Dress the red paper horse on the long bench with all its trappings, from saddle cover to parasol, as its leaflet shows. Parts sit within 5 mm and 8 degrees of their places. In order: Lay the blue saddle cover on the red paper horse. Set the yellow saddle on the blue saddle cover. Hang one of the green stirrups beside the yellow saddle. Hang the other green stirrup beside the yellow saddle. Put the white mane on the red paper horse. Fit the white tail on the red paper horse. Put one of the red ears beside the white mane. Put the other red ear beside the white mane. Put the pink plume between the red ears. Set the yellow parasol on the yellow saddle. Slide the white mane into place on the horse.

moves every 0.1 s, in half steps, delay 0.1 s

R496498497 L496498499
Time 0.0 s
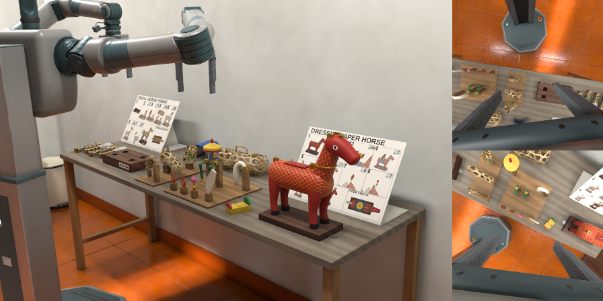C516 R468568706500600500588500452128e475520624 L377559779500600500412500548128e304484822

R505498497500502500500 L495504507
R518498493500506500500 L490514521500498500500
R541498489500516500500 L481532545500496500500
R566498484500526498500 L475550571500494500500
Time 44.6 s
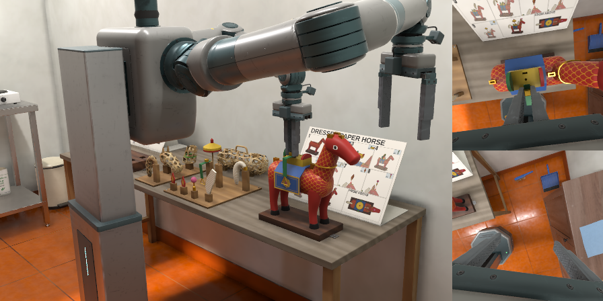C516 R599567525500600500533500406128e546510459 L550615648501600501570500428015e498520710

L496508501
hold
L498502500
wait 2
L498498502
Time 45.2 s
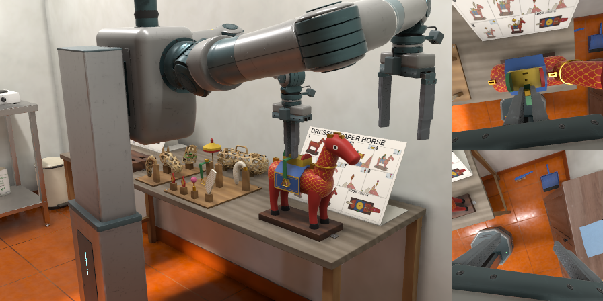C516 R599567525500600500533500406128e546510459 L550616649501600501570500428015e498521710

hold
hold
hold
L496498499500500500512
hold
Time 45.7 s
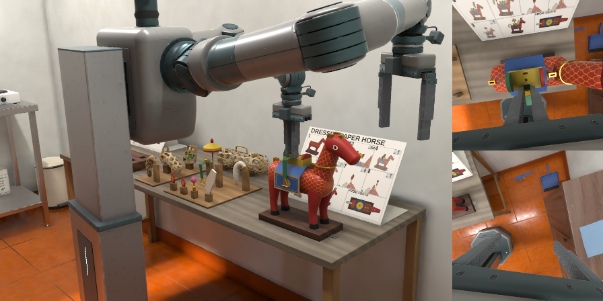C516 R599567525500600500533500406128e546510459 L550616649501600501570500428015e498521710

hold
hold
L498494500
L498480500
L493458507
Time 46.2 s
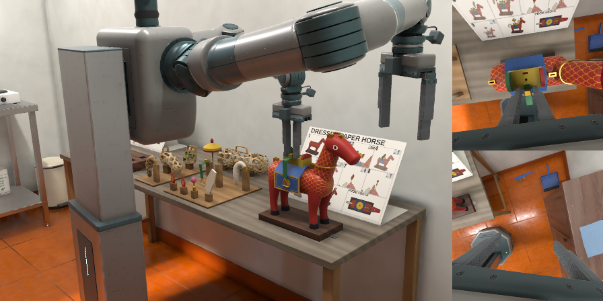C516 R599567525500600500533500406128e546510459 L550616648501600501570500428027e498521710

L481434525
L462430548
L443450577
L427478598500500498500
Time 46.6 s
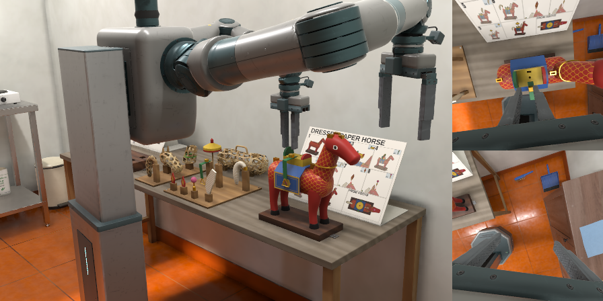C516 R599567525500600500533500406128e546510459 L547605653501600501570500428027e491514717

L418502611e405494584
L418516613502500498500
L418526609
L419534607
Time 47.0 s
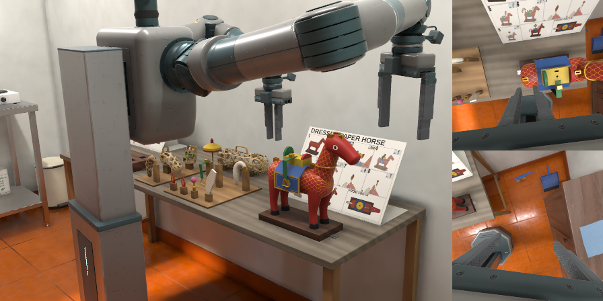C516 R599567525500600500533500406128e546510459 L533606672502600502570499428027e473513731

L421540607502500500500e399522560
L420542609502500500503e394522557
L419542607e393524551
L421542607502500498500e385526548
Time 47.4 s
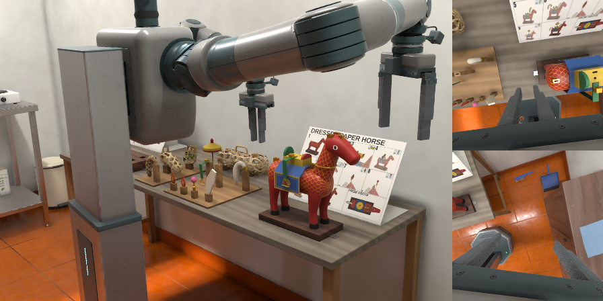C516 R599567525500600500533500406128e546510459 L521612688502600502569500428030e459516739

L419544607e387526540
L421544607e386526533
L421542607e389524526
L421544607502500498500e386524521
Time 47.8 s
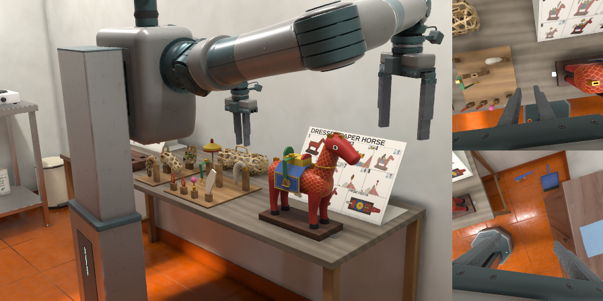C516 R599567525500600500533500406128e546510459 L506620708503600503569500428030e434522748

L421544607e389522516
L421542607
L419542607502500498500
L420544609
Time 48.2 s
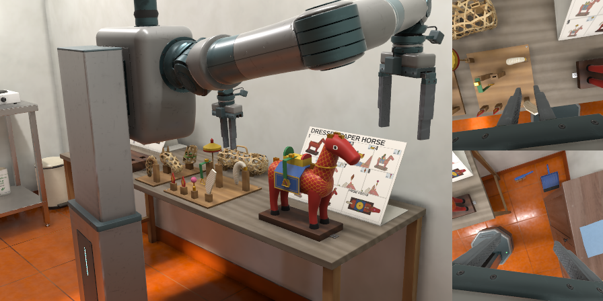C516 R599567525500600500533500406128e546509459 L493628726504600503569500428030e415526750

L421544607
L421544607502500498503e420516495
L424542604e430512493
L431536595e445512492
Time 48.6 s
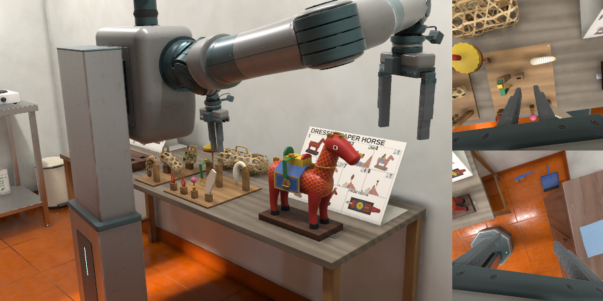C516 R599567525500600500533500406128e546509459 L481635743505600504569500428030e403529749

L446528573e458508494
L462518550502500498503
L479508527
hold
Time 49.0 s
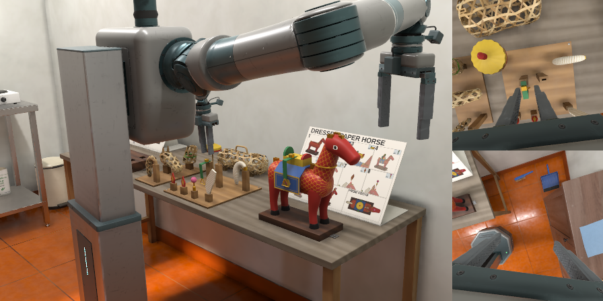C516 R599567525500600500533500406128e546510459 L471641756505600504569499428033e394530748

hold
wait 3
L498500498
L500500498
hold
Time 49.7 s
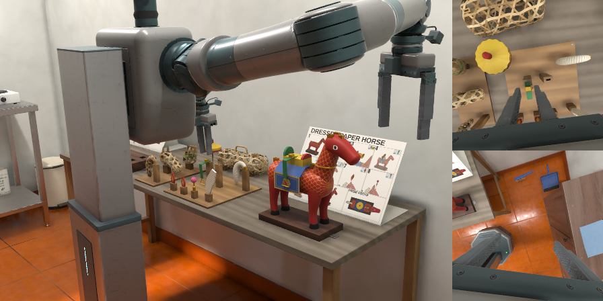C516 R599567525500600500533500406128e546510459 L470641758506600505569500428033e393530748

hold
hold
L498506498
Re504506501 L498514498e506514501
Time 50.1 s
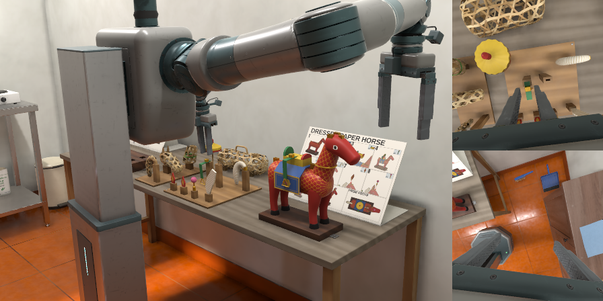C516 R599567525500600500533500406128e546510459 L470641758506600505569500428033e393530748

L498530498e506524501
Re504504503 L498540500e513530498
L498538500
L498528500500498500500
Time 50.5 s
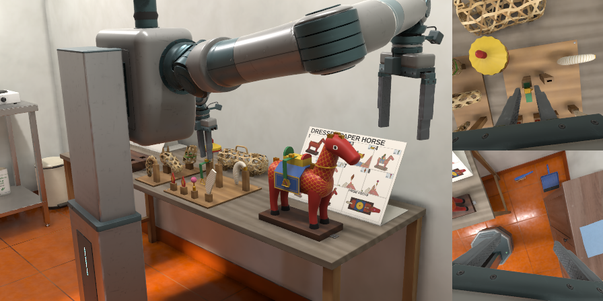C516 R599567525500600500533500406128e546511459 L470646757505600505569500428033e394534748

L496518499
hold
hold
L500498500500500500478
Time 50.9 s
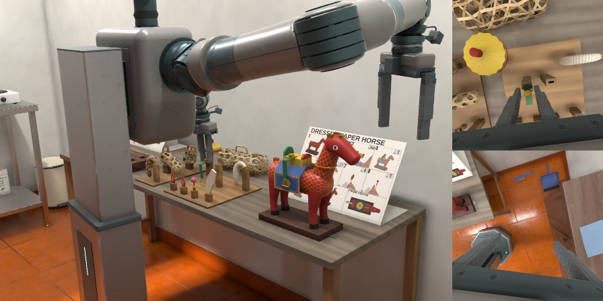C516 R599567525500600500533500406128e546510459 L470650757505600505570500429033e396536748

hold
hold
hold
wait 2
L498482500
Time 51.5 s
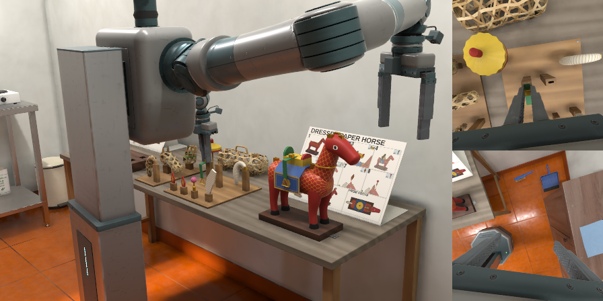C516 R599567525500600500533500406128e546510459 L470649757505600505570500429015e396536748

L500460498
L503424494502506500500
L509398485502512500500
L522386472502524502500
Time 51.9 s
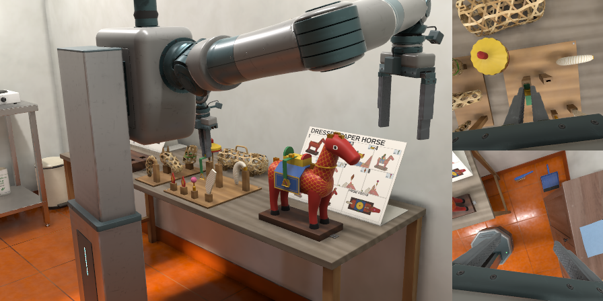C516 R599567525500600500533500406128e546510459 L471642757505600506569500427015e394534748

Re504506501 L532390459500536502500e508460501
L542406451499544504500
L545424447501546504500
L545442447501546504500
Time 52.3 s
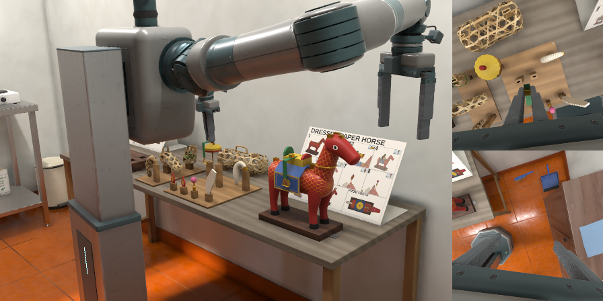C516 R599567525500600500533500406128e546510459 L478622749505600505549502413015e394526748

L543454447501548504500
L543462447500548502500
L543468447500548502500
L545472447500546502500e556480504
